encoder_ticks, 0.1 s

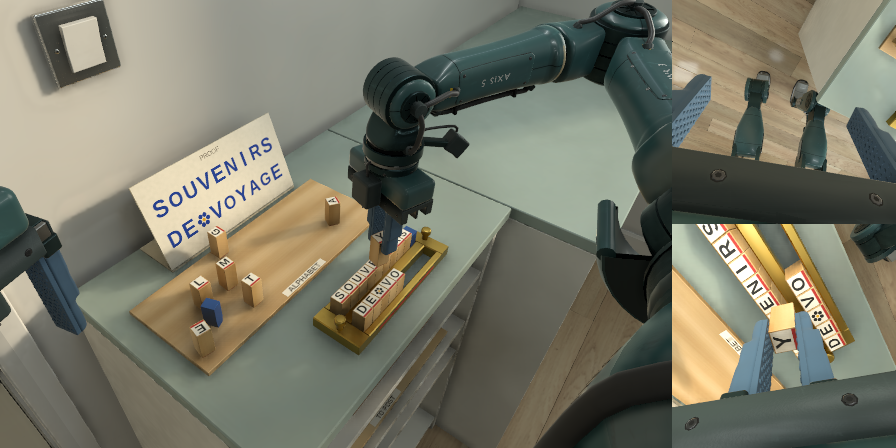R joints 110 77 -111 127 -87 87 -7, 345 -316 108, -1 0 -100, -83 56 1, 19. L joints 118 25 -97 85 115 -97 60, 471 94 284, 0 0 -100, 0 -100 0, 110. Torso joints 356. Base. Camera 226 162 558, 27 -70 -66, -92 -39 3
3304,2928,784,3490,1061,3033,1965,19,3389,2331,947,3012,3353,939,2730,110,356,0,0,2048

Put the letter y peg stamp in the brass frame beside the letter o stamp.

3296,3012,789,3529,1037,3054,1746,15,3389,2331,946,3011,3353,939,2729,110,356,0,0,2048
